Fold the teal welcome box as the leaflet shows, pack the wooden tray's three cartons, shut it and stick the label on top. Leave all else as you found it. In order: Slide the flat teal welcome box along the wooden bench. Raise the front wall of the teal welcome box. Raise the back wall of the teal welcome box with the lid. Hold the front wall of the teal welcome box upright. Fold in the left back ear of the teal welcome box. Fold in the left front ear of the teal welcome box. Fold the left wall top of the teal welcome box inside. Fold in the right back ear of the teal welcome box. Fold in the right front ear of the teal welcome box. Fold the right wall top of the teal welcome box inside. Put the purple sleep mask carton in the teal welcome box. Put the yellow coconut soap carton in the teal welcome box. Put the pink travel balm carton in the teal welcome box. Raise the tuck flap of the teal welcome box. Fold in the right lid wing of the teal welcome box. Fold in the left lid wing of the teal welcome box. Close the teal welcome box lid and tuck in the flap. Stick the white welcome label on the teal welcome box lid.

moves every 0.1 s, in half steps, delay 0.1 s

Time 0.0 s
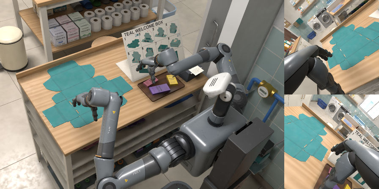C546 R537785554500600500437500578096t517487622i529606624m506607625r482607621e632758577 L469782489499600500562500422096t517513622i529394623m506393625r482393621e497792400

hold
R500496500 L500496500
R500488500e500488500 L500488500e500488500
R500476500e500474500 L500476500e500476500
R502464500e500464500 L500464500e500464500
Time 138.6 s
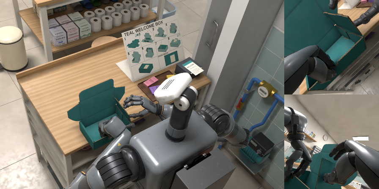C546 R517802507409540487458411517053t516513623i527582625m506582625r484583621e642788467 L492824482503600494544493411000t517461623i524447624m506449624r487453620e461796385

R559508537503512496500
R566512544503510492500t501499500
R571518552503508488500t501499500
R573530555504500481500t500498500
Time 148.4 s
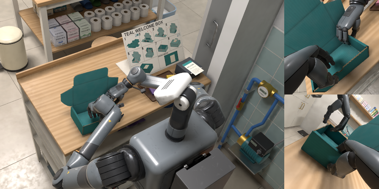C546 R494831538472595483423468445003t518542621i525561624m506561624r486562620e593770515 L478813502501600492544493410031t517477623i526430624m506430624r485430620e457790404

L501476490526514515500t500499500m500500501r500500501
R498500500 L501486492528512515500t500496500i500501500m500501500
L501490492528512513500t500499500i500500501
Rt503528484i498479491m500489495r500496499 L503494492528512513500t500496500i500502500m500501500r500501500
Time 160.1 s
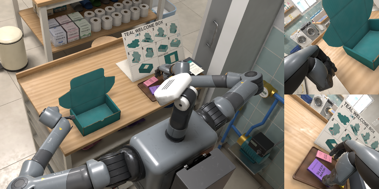C546 R561810573497600506455493589063t516507624i527586625m506587625r484587621e645735500 L431806485505600506532504405000t524456581i523453624m506456575r487460567e432748370

R501510512
R500500502500502500500
hold
hold
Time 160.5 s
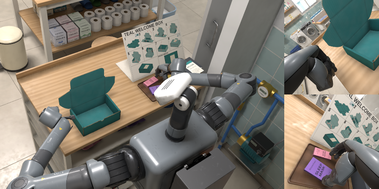C546 R561814577499600500462500593065t516506624i527588625m506587625r484588621e642740503 L431806485505600506532503405000t524456581i523453624m506456575r487460567e432748369

Lt499500505i500494502m500500502
Lt498504522i502477505m500498517r500501510
Lt496525540i504460504m500479539r500492535
Lt495548537i505452499m500455546r498467552
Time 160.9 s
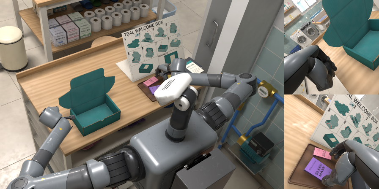C546 R561814577499600500463500593065t516506624i527588625m506587625r484588621e642740503 L431806485505600506532504405000t523456587i524445626m506457580r487460568e432748370

Lt495550521i503467497m500445532r496441543
Li502478495m500456511r496446521
Lt499517497m500475500r497465503
Lr498483498
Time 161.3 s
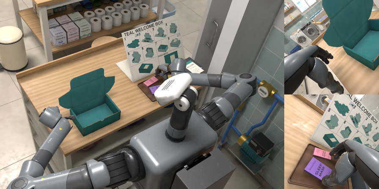C546 R561813577499600500463500593065t516506624i527588625m506587625r484588621e642740503 L431806485505600506532504405088t517506624i529399625m506403626r484410623e432748370

hold
hold
R502526498
R502562498500502498500
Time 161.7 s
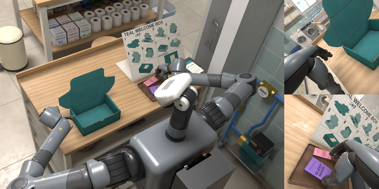C546 R561814577499600500463500593065t516506624i527588625m506587625r484588621e642740503 L431806485505600506532504405096t517513622i529394624m506393625r482394621e432748370

R502572498
R500556500
R500542500
R500536500e494516501
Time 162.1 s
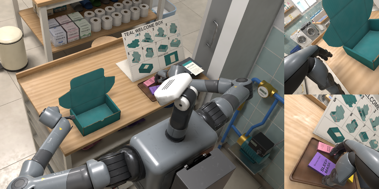C546 R561826577500600500463500593065t516506624i527588625m506588625r484588621e641748503 L431806485505600506532504405096t517513622i529394624m506393625r482393621e432748370

R500524498e496510500
R500510500
hold
Rt501501500m500499500r500498500
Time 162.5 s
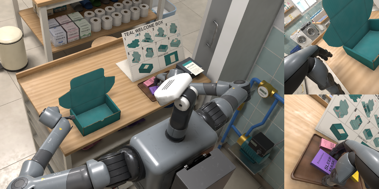C546 R561831577500600500463500593066t516506624i527588625m506588625r484588621e639751503 L431806485505600506532504405096t517513622i529394624m506393625r482393621e432748370

Rt501505500i500496500m500495500r501494500
hold
Rt500505500i500496500m500495500r500495500
Rt500504500i500496500m500495500r500495500
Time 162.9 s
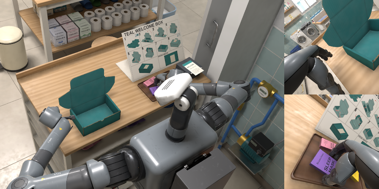C546 R561831577500600500463500593059t517509624i527585625m506584625r484584621e639751503 L431806485505600506532504405096t517513622i529394624m506393625r482393621e432748370

Rt500504500i500496500m500495500r500495500
Rt500504500i500496500m500495500r500495500
Rt500499500i500495500m500501500r500495500
Rt499500500i500500499m500499500
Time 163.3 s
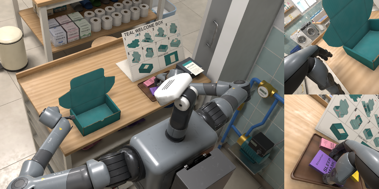C546 R562831577500600500463500593053t517512624i527581625m506581625r485579621e639751503 L431806485505600506532504405096t517513622i529394624m506393625r482393621e432748370

Rt500505500i500499500m500498500
Rt500509499i500498499m500497499
Ri500497500
Ri500496500m500497499
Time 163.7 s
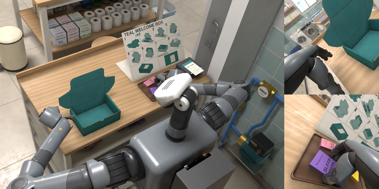C546 R561831577500600500463500593051t517513624i527580624m506580625r485575621e640751503 L431806485505600506532504405096t517513622i529394624m506393625r482393621e432748370

Rm500496500r500498500
hold
R500500500
R500480500
R500452500
R496432497500496500500t500506500i500496500m500496499
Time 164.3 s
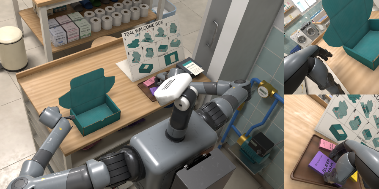C546 R561828577500600500463500593043t517517623i526577625m506577625r485574621e640750503 L431806485505600506532504405096t517513622i529394624m506393625r482393621e432748370

R489424489500490500500t500506500i500495499m500496499
R475434477500482500500t500501501i500497500m500497500r500497500
R477462481500484500500t500502500i500496500m500496500r500496500
R489490491500492500500t500502501i500497501m500496501r500496500
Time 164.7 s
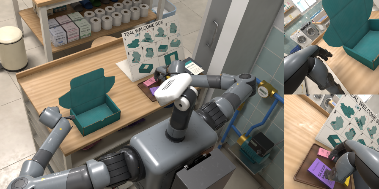C546 R558814573500600500455500589035t517522623i526573624m506573624r485572621e642741503 L431806485505600506532504405096t517513622i529394624m506393625r482393621e432748370

Rt500504500i500496500m500496500r500496500
Ri500495500m500495500r500496500
Rt500504500i499494500m500495500r500496500
Rt500504500m500495500r500496500
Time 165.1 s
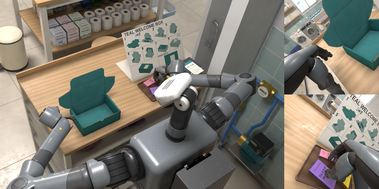C546 R558814573500600500454500589028t517525624i526569625m506568624r486568621e642740503 L431806485505600506532504405096t517513622i529394624m506393625r482393621e432748370

Rt500504500i500495500m500495500r500496500
Rt500504500i499494500m500495500r500496500
Rt500504500i499494500m500495500r500496500
Rt500504500i499494500m500495500r500496500
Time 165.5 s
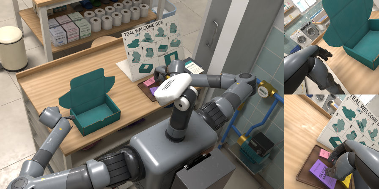C546 R558814573500600500454500589017t517529624i525562625m506562625r486563621e642740503 L431806485505600506532504405096t517513622i529394624m506393625r482393621e432748370

Rt500504500i499494500m500495500r500496500
Rt500504500i499494500m500495500r500496500
Rt500505500i499494500m500495500r500496500
Rt500505500m500495500r500496500
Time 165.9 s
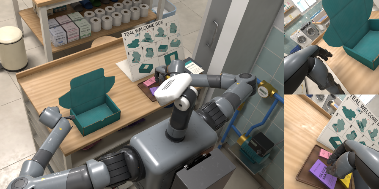C546 R558814573500600500454500589004t517534624i524554625m506555625r487557621e642740503 L431806485505600506532504405096t517513622i529394624m506393625r482393621e432748370

R500504500500502500500t500498500i501509500m500506500r500504500
R502522502502508500500t500491500i501514500m500513500r499509500
R504538501502514502500t500499500i501505499m500504500r500502500
R504544501502518502500t500496500i500505499m500504500r500504500
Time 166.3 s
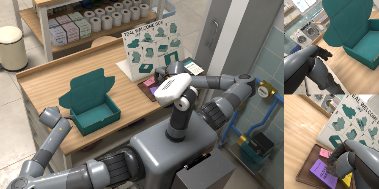C546 R558817573500600501457499590013t517532624i525561625m506561625r486561621e642742503 L431806485505600506532504405096t517513622i529394624m506393625r482393621e432748370

R502538504504516501500m500502500r500502500
R502524502502510500500t500491500i501509500m500509500r499509500
Rt500487500i501513500m500513500r499511500
Rt500483500i502516500m500516500r499512500
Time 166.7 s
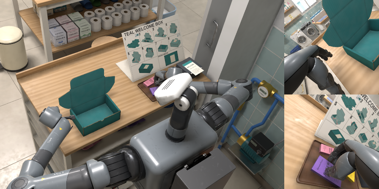C546 R558824574500600502466498594022t517528624i525566625m506566625r486566621e641749503 L431806485505600506532504405096t517513622i529394624m506393625r482393621e432748370

Rt500482500i502517500m500517500r499516500
Rt500486500i501513500m500514500r499514500
Rr499511500
hold
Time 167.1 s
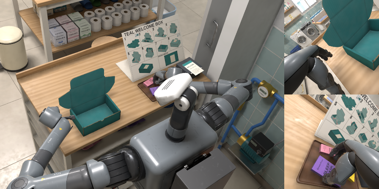C546 R558824574500600502466498594060t517509624i527585625m506585625r484584621e641749503 L431806485505600506532504405096t517513622i529394624m506393625r482393621e432748370

hold
hold
R500504500
R500520500
R500534500
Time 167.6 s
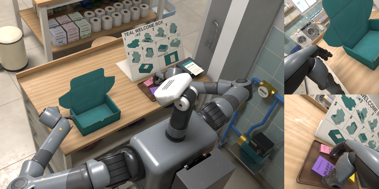C546 R558824574500600502466498594065t517506624i527587625m506587625r484587621e641749503 L431806485505600506532504405096t517513622i529394624m506393625r482393621e432748370

R500534500
R500526500
R502522500
R502516498
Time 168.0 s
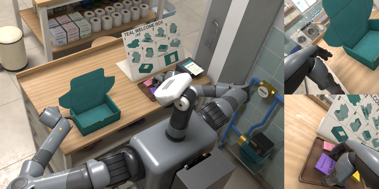C546 R558830574500600502466498594065t517506624i527587625m506588625r484587621e639753503 L431806485505600506532504405096t517513622i529394624m506393625r482393621e432748370

R500508500
R500504500
hold
Rt500498500
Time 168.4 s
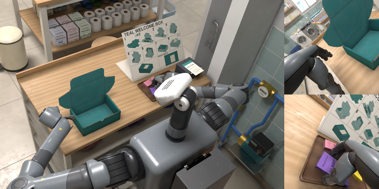C546 R558832574500600502466498594063t517508624i527587625m506588625r484587621e639755503 L431806485505600506532504405096t517513622i529394624m506393625r482393621e432748370

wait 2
R502502500t500503500i500496500m500496500r500496500
Ri500495500m500495500r500495500
Rt500504500i500495500m500495500r500495500
Rt500503500i500495500m500495500r500495500
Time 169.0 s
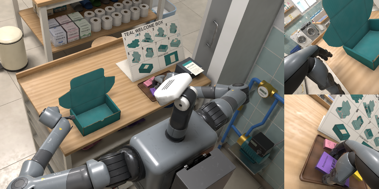C546 R558833574500600502466498594057t517510624i527583625m506584625r484584621e639755503 L431806485505600506532504405096t517513622i529394624m506393625r482393621e432748370

Rt500503500i500495500m500495500r500501500
Rt500499500i500495500m500498500r500501500
Rt500501500i500499500r500499500
Rt500507500i500499500r500499500
Rt500510499i500498500m500498499
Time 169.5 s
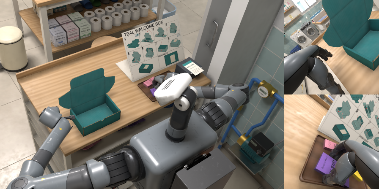C546 R558833574500600502466498594054t517509624i526579625m506581625r484583621e639755503 L431806485505600506532504405096t517513622i529394624m506393625r482393621e432748370

Ri500497500r500499500
Rt501509499i500495499m500496499
Ri500494499
hold
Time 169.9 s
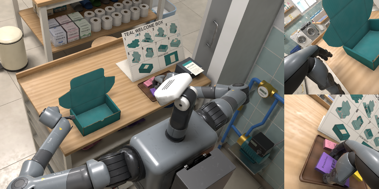C546 R558833574500600502466498594052t517512624i527580625m506581625r484583621e639755503 L431806485505600506532504405096t517513622i529394624m506393625r482393621e432748370

hold
R500482500
R498464498
R497442494500494500500
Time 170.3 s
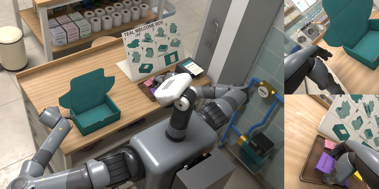C546 R558832574499600502466498594052t517512624i527579624m506581625r484582621e639754503 L431806485505600506532504405096t517513622i529394624m506393625r482393621e432748370

R495430489500486500500
R483432480500476500500
R474446471500466500500
R466458466500462500500
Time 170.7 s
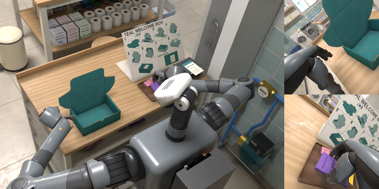C546 R557818572499600503457497590052t517512624i526579624m506581625r484582621e642745503 L431806485505600506532504405096t517513622i529394624m506393625r482393621e432748370

R459466465498464500500e497466506
R457474461498464500500
R455476459500462500500
R455480459500462500500
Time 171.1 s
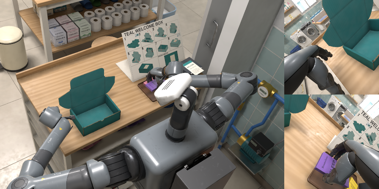C546 R548811564498600502434497575052t517512624i526579624m506581625r484582621e642737503 L431806485505600506532504405096t517513622i529394624m506393625r482393621e432748370

R453482461500464500500
R451484460498464500500
R451486460498464500500
R451490460500462500500
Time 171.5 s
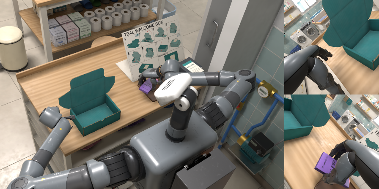C546 R538807555498600502416497554052t517512624i526579624m506581625r484582621e640737505 L431806485505600506532504405096t517513622i529394624m506393625r482393621e432748370

R451492460500462500500
R451492460500464500500
R449494462500464500500
R449496464500462500500
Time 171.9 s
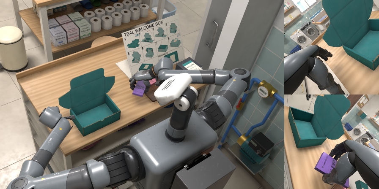C546 R528805546498600501404497529052t517512624i526579624m506581625r484582621e635739509 L431806485505600506532504405096t517513622i529394624m506393625r482393621e432748370

R449498464498464500500
R451500466498464500500
R451500466500464500500
R452500468500464500500
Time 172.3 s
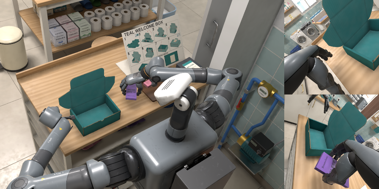C546 R517804538497600500400498502052t517512624i527579624m506581625r484582621e627744514 L431806485505600506532504405096t517513622i529394624m506393625r482393621e432748370

R451500466500462500500
R449502466500462500500e444514521
R443502465500464500500
R435502460500464500500
